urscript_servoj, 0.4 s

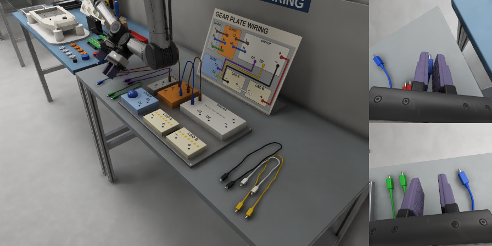R joints -3 16 -83 100 49 -93 79, -71 1 69, -77 -4 -64, -5 100 0, 26. L joints 15 44 -98 113 57 -80 38, -22 196 65, -72 11 -69, 49 78 -39, 11. Torso joints 607. Base. Camera -530 -1159 714, 48 62 -62, 78 -62 -1
servoj([-0.0501, 0.2856, -1.4489, 1.7475, 0.8506, -1.6273, 1.3818]) # right
rq_move(185) # right
servoj([0.2554, 0.7598, -1.7146, 1.9752, 0.9920, -1.3893, 0.6690]) # left
rq_move(226) # left
set_torso([0.607])
set_base([0.000, 0.000, 0.0000])

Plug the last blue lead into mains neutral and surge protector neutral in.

servoj([-0.0461, 0.2529, -1.4461, 1.6816, 0.8718, -1.6213, 1.3511]) # right
servoj([0.2774, 0.7665, -1.7264, 1.9823, 0.9847, -1.4012, 0.6051]) # left
rq_move(255) # left
